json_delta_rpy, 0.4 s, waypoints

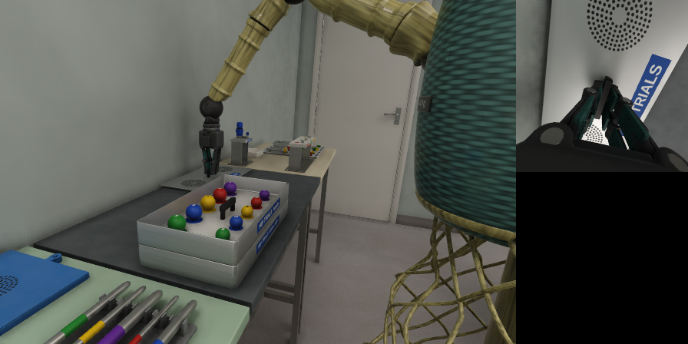R 770 -446 38, 0 1 -100, -99 16 1, 12. Base. Camera 403 613 320, 17 -95 -25, -98 -18 4

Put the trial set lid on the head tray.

{"arm": {"position": {"x": -10.4, "y": 8.1, "z": 84.9}, "rotation": {"roll": 0.0, "pitch": 0.0, "yaw": -0.3}, "grip": 0.00}}
